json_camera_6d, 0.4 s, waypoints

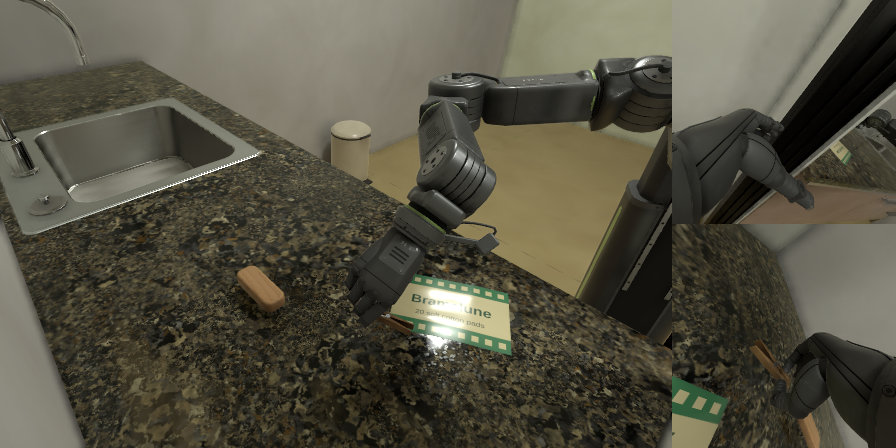R 40 115 513, -34 67 66, -51 46 -73, 3, tips 14 27 91, 15 48 92, 6 37 56, -8 35 51, -18 34 46. L 625 135 361, -71 -13 69, 63 -54 55, 81, tips 13 10 103, 18 -89 104, 3 -89 105, -11 -90 102, -24 -88 86. Camera 1361, 0 -80 -60
{"right": {"position": [0.040, 0.115, 0.513], "rotation": [0.788, 0.588, -0.182, -0.510, 0.458, -0.728], "gripper": 0.003, "thumb": [0.014, 0.027, 0.091], "index": [0.015, 0.048, 0.092], "middle": [0.006, 0.037, 0.056], "ring": [-0.008, 0.035, 0.051], "little": [-0.018, 0.034, 0.046]}, "left": {"position": [0.625, 0.135, 0.361], "rotation": [-0.301, -0.831, -0.467, 0.632, -0.541, 0.555], "gripper": 0.081, "thumb": [0.013, 0.010, 0.103], "index": [0.018, -0.089, 0.104], "middle": [0.003, -0.089, 0.105], "ring": [-0.011, -0.090, 0.102], "little": [-0.024, -0.088, 0.086]}}

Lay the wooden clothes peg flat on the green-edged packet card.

{"right": {"position": [0.125, 0.102, 0.558], "rotation": [0.900, 0.437, 0.008, -0.251, 0.532, -0.808], "gripper": 0.000, "thumb": [0.014, 0.032, 0.089], "index": [0.016, 0.043, 0.090], "middle": [0.006, 0.037, 0.055], "ring": [-0.008, 0.035, 0.049], "little": [-0.018, 0.034, 0.045]}, "left": {"position": [0.625, 0.135, 0.361], "rotation": [-0.300, -0.832, -0.466, 0.631, -0.539, 0.558], "gripper": 0.081, "thumb": [0.013, 0.010, 0.103], "index": [0.018, -0.089, 0.104], "middle": [0.003, -0.089, 0.105], "ring": [-0.011, -0.090, 0.102], "little": [-0.024, -0.088, 0.086]}}
